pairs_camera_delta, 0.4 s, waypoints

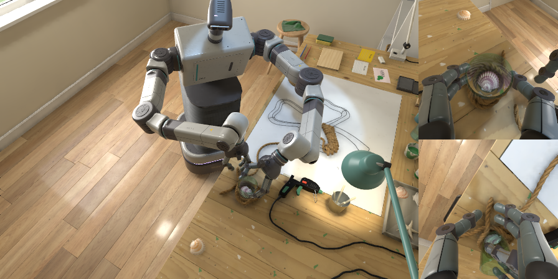R 112 111 1072, 10 67 74, 98 -21 6, 20, tips 0 -19 145, 12 18 147, -12 18 147. L 145 176 990, -64 69 35, -43 -69 58, 66, tips 0 43 145, 12 -39 146, -12 -40 147. Camera 945, -4 -63 -77

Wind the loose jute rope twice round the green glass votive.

R: position x=+2 y=+12 z=+11 rotation rx=-1.3 ry=+2.9 rz=+1.3 grip=+1 thumb thumb_x=+0 thumb_y=+0 thumb_z=+0 index index_x=+0 index_y=+0 index_z=+0 middle middle_x=+0 middle_y=+0 middle_z=+0 | L: position x=+0 y=+0 z=+0 grip=-15 thumb thumb_x=+0 thumb_y=-17 thumb_z=-2 index index_x=+0 index_y=+12 index_z=-2 middle middle_x=+0 middle_y=+13 middle_z=-2
